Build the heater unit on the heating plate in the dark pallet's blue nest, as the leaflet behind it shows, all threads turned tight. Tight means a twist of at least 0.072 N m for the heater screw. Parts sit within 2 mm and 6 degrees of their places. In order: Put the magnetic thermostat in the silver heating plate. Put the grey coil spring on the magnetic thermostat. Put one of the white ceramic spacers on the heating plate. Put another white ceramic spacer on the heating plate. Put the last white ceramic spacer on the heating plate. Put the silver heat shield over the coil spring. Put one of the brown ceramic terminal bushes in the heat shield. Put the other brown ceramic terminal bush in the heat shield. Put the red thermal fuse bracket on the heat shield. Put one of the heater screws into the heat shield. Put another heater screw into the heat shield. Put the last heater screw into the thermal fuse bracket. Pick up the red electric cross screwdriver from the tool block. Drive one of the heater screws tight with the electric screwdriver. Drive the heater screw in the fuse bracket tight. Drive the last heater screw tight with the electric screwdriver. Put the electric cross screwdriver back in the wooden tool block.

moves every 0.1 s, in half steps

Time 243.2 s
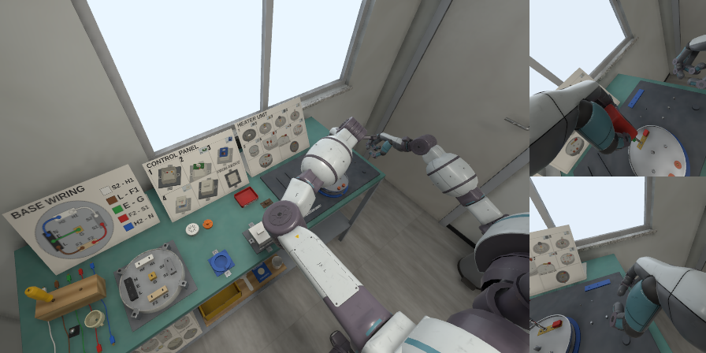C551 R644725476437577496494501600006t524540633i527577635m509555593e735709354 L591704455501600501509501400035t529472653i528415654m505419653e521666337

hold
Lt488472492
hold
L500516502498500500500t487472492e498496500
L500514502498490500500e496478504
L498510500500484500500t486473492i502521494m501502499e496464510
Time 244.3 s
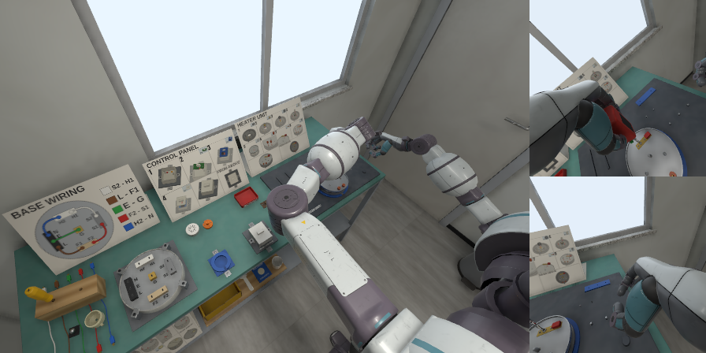C551 R644725476437577496494501600006t524540633i527577635m509555593e736709354 L591704455501600501533501406036t519471653i530415654m506415654e522652342

hold
hold
Lt496474493m500508498
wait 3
Lt497473493
L500504498
L500504500498504500500
hold
hold
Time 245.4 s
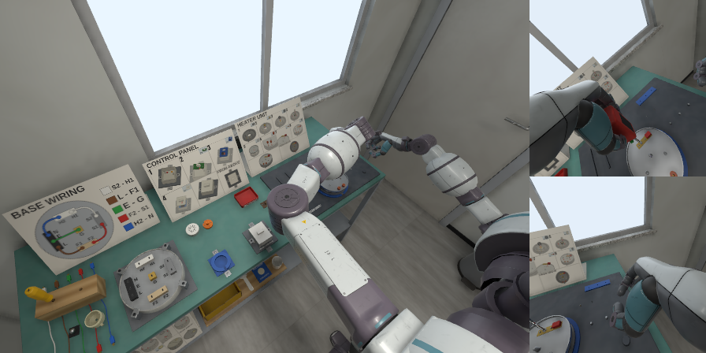C551 R644725476437577496494501600006t524540633i527577635m509555593e735709354 L591704455501600500533500406036t519472653i530415654m506415654e522652342

Lt498473493
L502502500
L502498500
L502494500
L498492500500498498500
L498492500500492498500t499473493
L500494500500488500500
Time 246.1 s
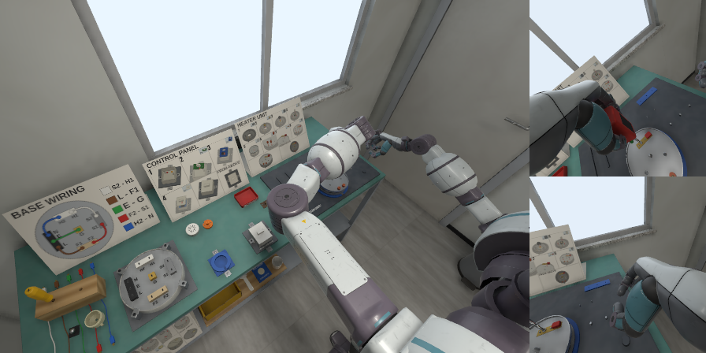C551 R644725477437577496494501600006t524540633i527577635m509555593e736709354 L591704455501600500536500407036t518472653i531416654m506415654e522652342

L500494498500488500500
L500494498500488500500t502472493i499518495
L500496498500486500500
L504500498500486502500t505473493m500509497
L502502498500486502500e514494508
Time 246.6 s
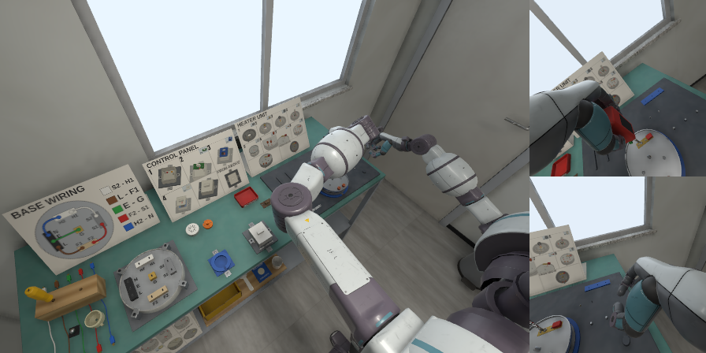C551 R644725476437577496494501600006t524540633i527577635m509555593e735709354 L591703455501600501547500412036t516472653i530416654m506414654e525652343

L498500500500486500500
L498498500500486500500t506472493
hold
hold
L498498500500498500500
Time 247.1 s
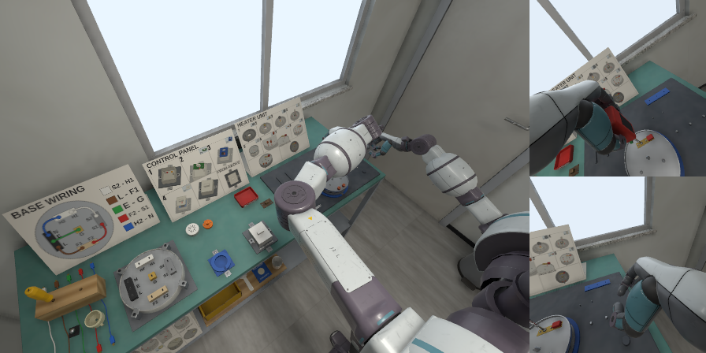C551 R644725476437577496494501600006t524540633i527577635m509555593e735709354 L591703455501600501554500416036t518472653i530416655m507415654e527651344

hold
hold
Lt506472493
hold
hold
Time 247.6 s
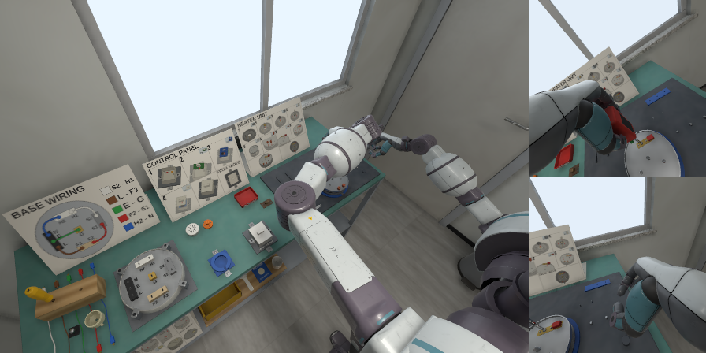C551 R644725476437577496494501600006t524540633i527577635m509555593e735709354 L591703455501600501555500416036t520472653i530416655m507415654e527651344

hold
hold
L502496500
hold
hold
hold
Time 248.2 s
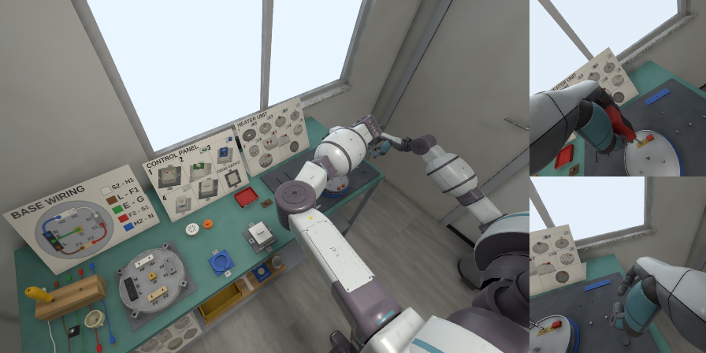C551 R644725476437577496494501600006t524540633i527577635m509555593e735709354 L591703455501600501555500416036t520472653i530416655m507415654e527651345

L498488498t506471492
L498480498
L500482500
hold
hold
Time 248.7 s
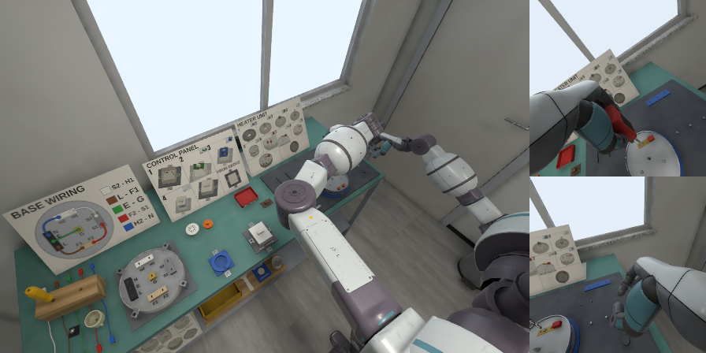C551 R644725476437577496494501600006t524540633i527577635m509555593e735709354 L591700455501600501555500416036t522472653i530416655m507415654e527650345

L500498500
hold
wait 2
L504484496500504500500
L512470494500508500500
L522470491500518500500e490480500
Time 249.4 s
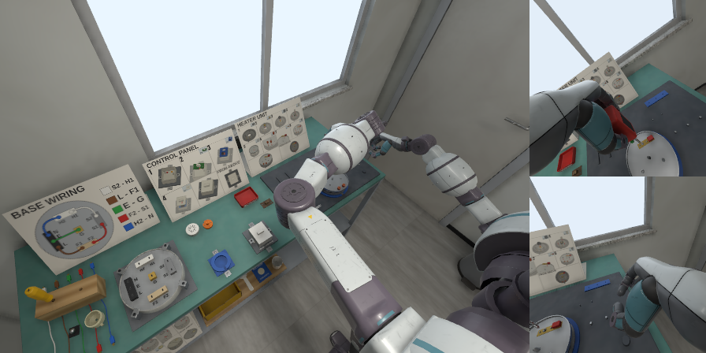C551 R644725476437577496494501600006t524540633i527577635m509555593e735709354 L592697455501600501552501414036t522472653i530416655m507415654e527649345

L530486485500530500500e482472498
L534496481500536500500e478464495
L538494481500536500500e482474494
L540494481500536500500e486490494
L536500483498536498500e486502494
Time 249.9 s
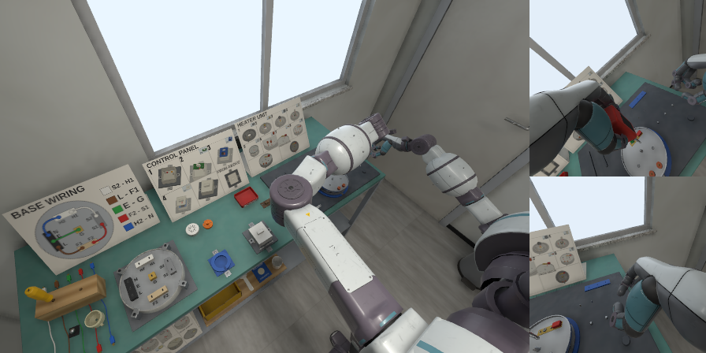C551 R644725476437577496494501600006t524540633i527577635m509555593e735709354 L602696450500600501523501403036t522472653i530416655m507416654e523643344

L534500485498534498500e486504494
L528500485500532498500e490504494
L522510489500522498500e494508496
L512516494500510498500
L508514496500504500500i499519494m499507498
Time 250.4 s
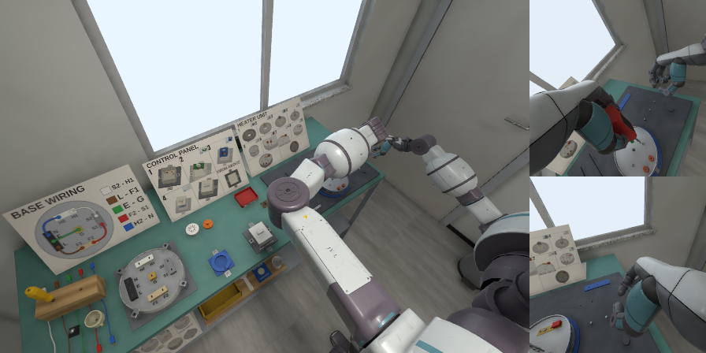C551 R644725476437577496494501600006t524540633i527577635m509555593e735709354 L608699447501600500504500400036t522472653i530416655m507416654e521645343

hold
L500496500500500500500
hold
hold
L500500500
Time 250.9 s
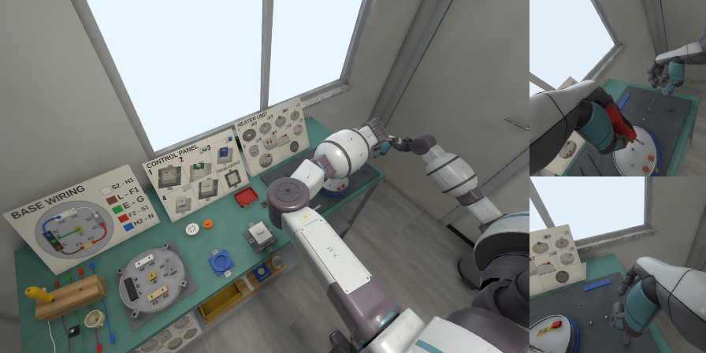C551 R644725476437577496494501600006t524540633i527577635m509555593e735709354 L608699447501600500503500400036t522472653i529415655m506416654e521645343

L502506500
L502510500
L502510498
L500510498
L500508498
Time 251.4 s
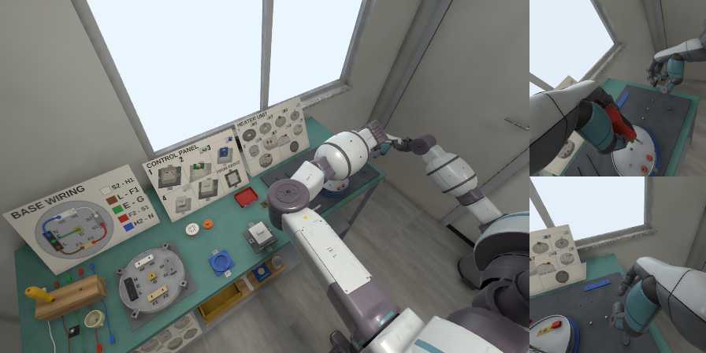C551 R644725476437577496494501600006t524540633i527577635m509555593e735709354 L608702447501600500503500400036t522472653i529415655m506416654e521647342

hold
Lt503472492
L500498500
hold
L500500500
L500506500
L500512500
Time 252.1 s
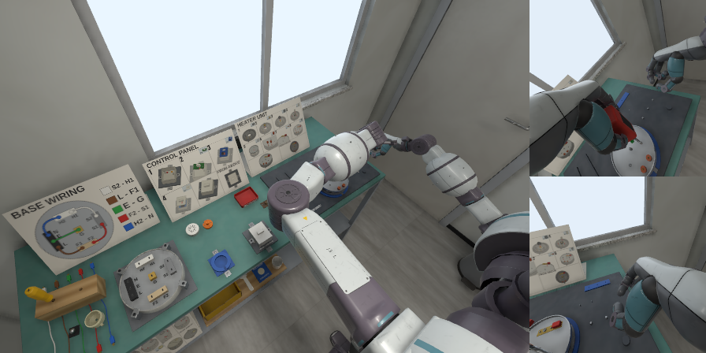C551 R644725476437577496494501600006t524540633i527577635m509555593e735709354 L608703447501600500503500400036t522472653i529415655m506416654e522648342

L500514498
L500516498
hold
L498516502
L498516502
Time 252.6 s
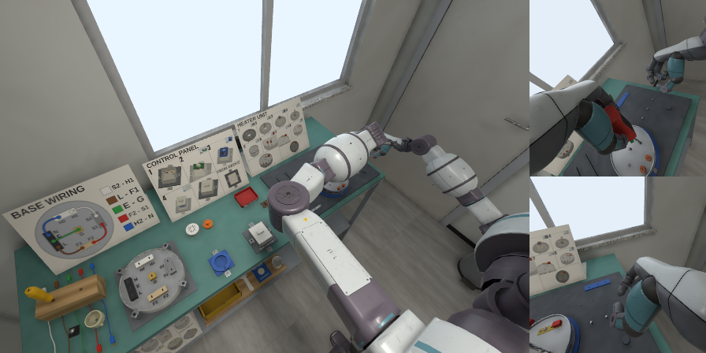C551 R644725476437577496494501600006t524540633i527577635m509555593e735709354 L608703447501600501503500400036t522472653i529416654m506416654e522648342

Lt502472493m500506499
hold
hold
hold
hold
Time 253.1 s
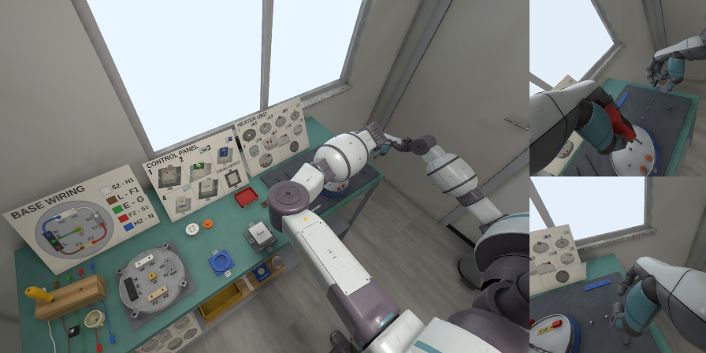C551 R644725476437577496494501600006t524540633i527577635m509555593e735709354 L608703447501600500503500400036t521472653i529416654m506416654e522648342

hold
hold
L500516500
hold
hold
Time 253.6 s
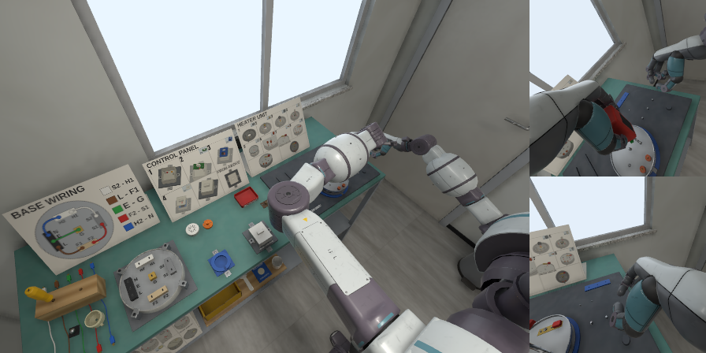C551 R644725476437577496494501600006t524540633i527577635m509555593e735709354 L608704447501600500503500400036t521472653i529416654m506416654e522649342

hold
hold
L498516500
hold
hold
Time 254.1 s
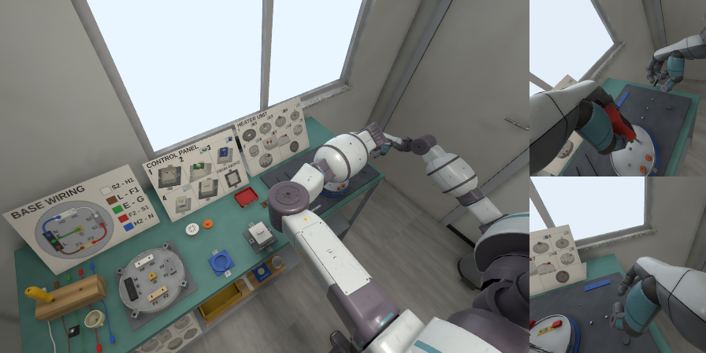C551 R644725476437577496494501600006t524540633i527577635m509555593e735709354 L608704447501600501503500400036t521472653i529416654m506416654e522649342

hold
L500516502
hold
L498516500
L498516500
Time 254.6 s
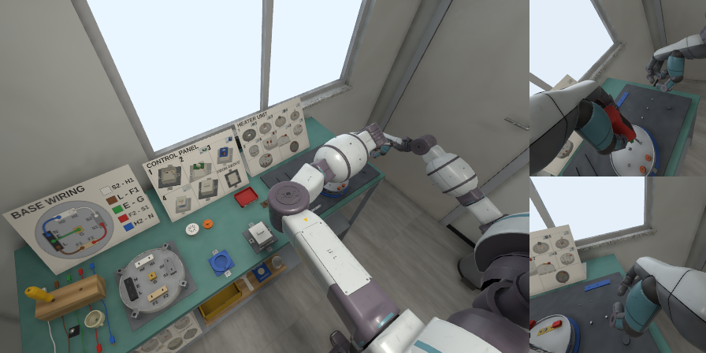C551 R644725476437577496494501600006t524540633i527577635m509555593e735709354 L608704447501600500503500400036t521472653i529416654m506416654e522649342

hold
hold
L500516500
L500516500
hold
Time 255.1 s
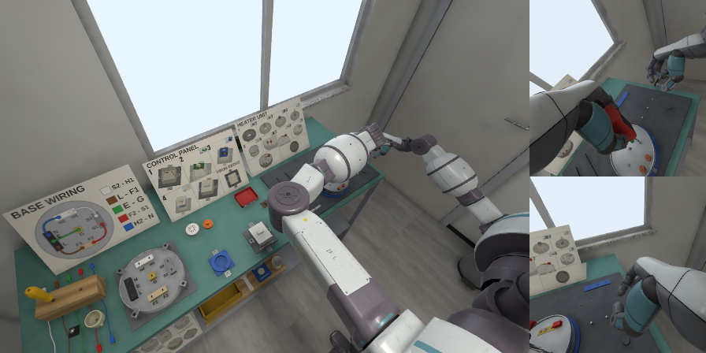C551 R644725476437577496494501600006t524540633i527577635m509555593e735709354 L608704447501600500504500400036t523472653i529415654m506417654e522649342

hold
hold
L500518502t498472493i501520494m500504499
hold
Lt492472492m501502499
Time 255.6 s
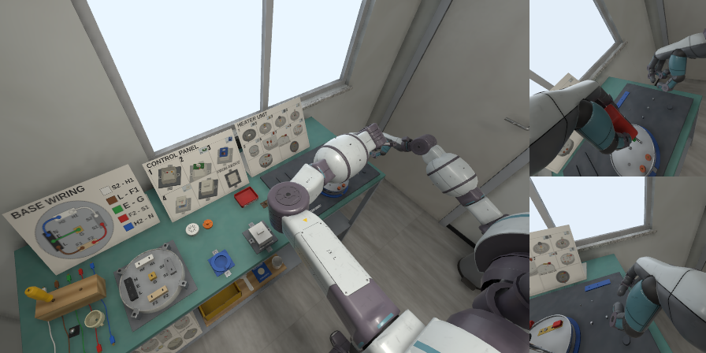C551 R644725476437577496494501600006t524540633i527577635m509555593e735709354 L608704447501600500505500400035t530473653i528415654m505420653e522649342

L502516502t494471492i501519495m501504498
hold
hold
hold
L504512500500492502500
L504508500500480502500
